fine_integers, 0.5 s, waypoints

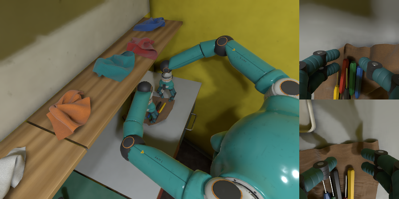R 583 -212 852, 0 1 -100, -96 -29 0, 36, tips 0 -27 146, 12 26 147, -12 26 147. L 547 -7 870, 2 -3 -100, 96 30 1, 28, tips 0 23 146, 12 -22 146, -12 -22 147. Base. Camera 84 419 1659, 51 -49 -71, -74 -66 -7
58268,-21233,85175,-25135,18685,175,3595,0,-2713,14553,1151,2571,14708,-1152,2612,14709,54690,-665,86993,18412,24966,-216,2778,0,2320,14566,1152,-2165,14628,-1151,-2172,14658,0,0,0

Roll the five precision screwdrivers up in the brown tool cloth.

56950,-21663,85170,-25140,18693,183,3618,0,-2725,14550,1151,2584,14702,-1151,2624,14703,56279,79,84507,18481,25045,-185,2776,0,2332,14564,1151,-2177,14622,-1152,-2184,14653,4,-2,0
